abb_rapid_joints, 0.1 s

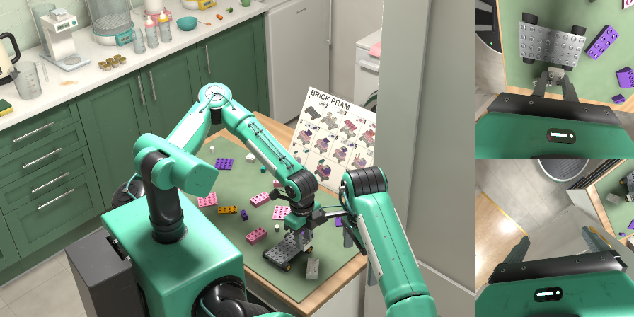R joints 134 65 -92 125 -52 108 -96, 363 -293 352, 0 0 -100, 30 96 0, 110. L joints 109 25 -112 116 99 -69 8, 476 53 82, 1 -1 -100, 98 21 0, 30. Torso joints 643. Base. Camera -309 -966 1314, 41 70 -58, 83 -55 -8
T_ROB_R: MoveAbsJ [133.6,64.9,-92.1,125.4,-52.1,108.5,-96.2], vmax, fine, tool0;
T_ROB_R: g_MoveTo 110.0;
T_ROB_L: MoveAbsJ [108.6,25.2,-112.5,115.6,99.1,-69.3,7.9], vmax, fine, tool0;
T_ROB_L: g_MoveTo 30.3;
Set_torso [643.3];
Set_base [0.0,0.0,0.0];

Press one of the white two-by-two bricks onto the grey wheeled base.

T_ROB_R: MoveAbsJ [133.5,65.0,-92.1,125.4,-52.2,108.4,-96.3], vmax, fine, tool0;
T_ROB_L: MoveAbsJ [110.4,29.3,-113.2,123.5,98.2,-69.1,10.9], vmax, fine, tool0;
T_ROB_L: g_MoveTo 0.0;
Set_base [0.1,-0.1,0.0];
